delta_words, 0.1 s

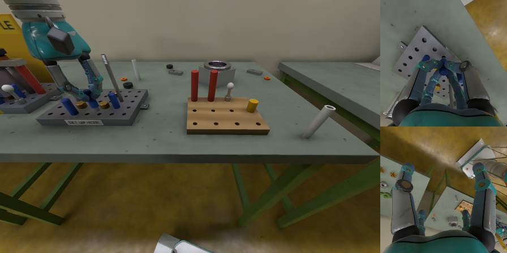R 491 -164 5, 1 100 -1, -95 1 31, 126, tips 0 -73 123, 72 0 123, 0 72 123, -72 0 123. L -230 133 263, 1 100 0, -1 0 -100, 11, tips 0 12 123, 12 0 123, 0 -12 123, -12 0 123. Base. Camera 1032, 0 66 75, 100 0 0

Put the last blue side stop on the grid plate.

L down 6 close 11t500490494i484500491m500516491r516500491 B500500500
